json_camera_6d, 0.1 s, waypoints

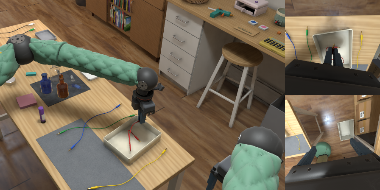R 210 263 721, -8 76 64, 64 54 -55, 110. L -4 100 1237, -8 76 65, 43 61 -66, 6. Camera 968, 8 -76 -64
{"right": {"position": [0.210, 0.263, 0.721], "rotation": [0.766, -0.365, 0.529, 0.637, 0.537, -0.552], "gripper": 0.110}, "left": {"position": [-0.004, 0.100, 1.237], "rotation": [0.897, -0.227, 0.379, 0.434, 0.610, -0.663], "gripper": 0.006}}

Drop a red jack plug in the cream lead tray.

{"right": {"position": [0.210, 0.264, 0.721], "rotation": [0.766, -0.366, 0.528, 0.637, 0.537, -0.553], "gripper": 0.110}, "left": {"position": [-0.009, 0.121, 1.257], "rotation": [0.897, -0.227, 0.378, 0.434, 0.609, -0.664], "gripper": 0.001}}
